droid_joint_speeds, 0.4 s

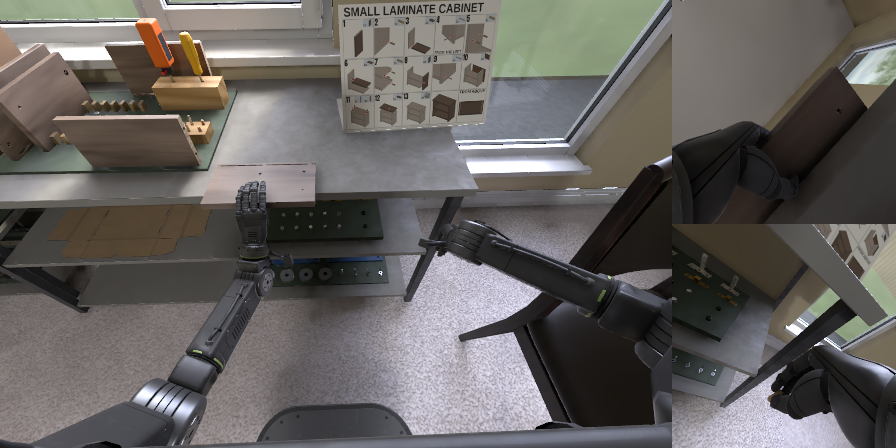R joints 37 54 -65 101 20 -63 78, 513 -288 604, 0 1 -100, 94 -34 0, 2, tips 13 31 105, 20 46 106, 5 46 105, -8 34 54, -18 33 48. L joints 12 9 -21 68 21 60 -22, 586 149 757, 99 1 17, 16 13 -98, 25, tips 13 -27 103, 18 -65 105, 3 -64 105, -10 -64 102, -23 -66 91. Torso joints 559. Base. Head -2 52. Camera 123 -5 1223, 62 -2 -79, -4 -100 0

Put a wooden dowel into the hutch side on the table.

[0.00, 0.01, 0.00, 0.02, 0.00, 0.00, 0.01, 1.00, 0.000, 0.000, 0.000, 0.000, 0.000, 0.000, 0.000, 0.000, 0.000, 0.000, 0.000, 0.000, 0.000, 0.000, 0.000, -0.32, 0.07, 0.02, 0.42, 0.00, -0.07, -0.09, 0.28, 0.008, -0.016, 0.001, 0.000, 0.000, 0.000, 0.000, 0.000, 0.000, 0.000, 0.000, 0.000, 0.000, 0.000, 0.000, -0.001, 0.000, 0.000, 0.000, 0.00, 0.00]
